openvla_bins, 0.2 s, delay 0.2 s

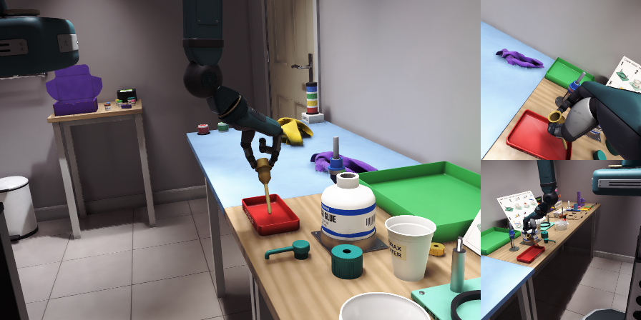R 52 4 983, 5 86 51, 99 -9 5, 12, tips 15 26 124, 16 62 126, 7 45 62. Base. Camera 414, -7 -96 -28

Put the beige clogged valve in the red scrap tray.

128 141 133 130 130 128 0 128 128 128 128 128 128 128 128 128 128 128 128
